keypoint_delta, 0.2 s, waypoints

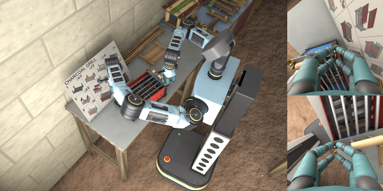R 175 1197 921, 0 100 0, -46 0 89, 3, tips 19 -10 131, 19 10 131, -19 10 131, -19 -10 131. L -132 1198 855, 0 100 0, -40 0 91, 2, tips 18 10 131, 19 -9 131, -19 -10 131, -19 9 131. Base. Camera 2157, 2 83 56, 100 -3 0

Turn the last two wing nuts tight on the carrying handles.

R500501500507499513493499484t500501499i500500500m500500500r500500501 L500500500484500491516500510t500500501i500500500m500501500r500500500 B499500499
